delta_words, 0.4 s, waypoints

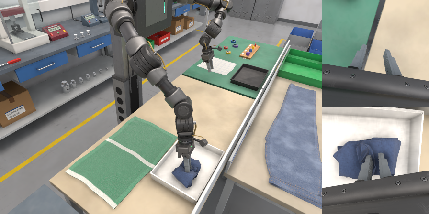R 146 804 604, 13 90 -42, -38 -34 -86, 16. L 374 717 1384, 30 94 -16, -47 0 -88, 40. Base. Camera 1692, 2 61 79, 100 -3 0

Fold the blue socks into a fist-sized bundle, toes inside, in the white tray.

R left 4 up 35 away 18 tipaway 0 open 6 L right 0 tipaway 0
